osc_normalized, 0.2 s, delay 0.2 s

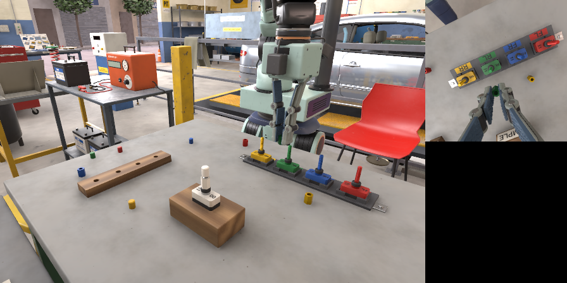R 428 261 992, 1 0 -100, 15 99 1, 13. Base. Camera 917 512 1201, -67 -63 -39, -68 73 -1

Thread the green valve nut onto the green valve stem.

[-0.050, 0.004, -0.063, -0.003, 0.001, 0.086, 1.00, 0.000, 0.000, 0.000]
